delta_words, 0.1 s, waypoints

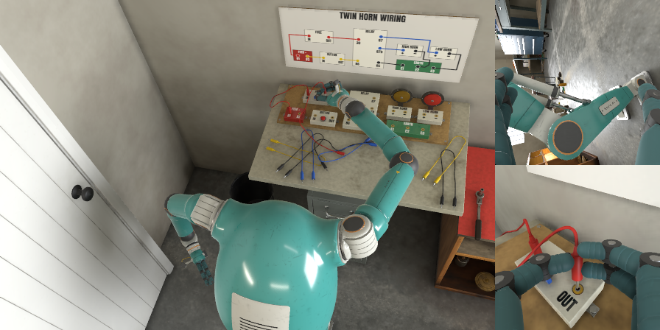R 88 1411 1322, -42 32 85, 89 -1 45, 4, tips 0 -12 130, 12 8 131, -12 11 131. L -477 1885 702, 40 38 -83, -21 93 32, 126, tips 0 75 145, 12 -74 147, -12 -74 147. Base. Camera 2340, -13 82 56, 99 16 0

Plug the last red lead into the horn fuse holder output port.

R left 1 down 6 away 1 tipaway 0 close 4t500506496i500495498m500493496 L away 1 B500500500
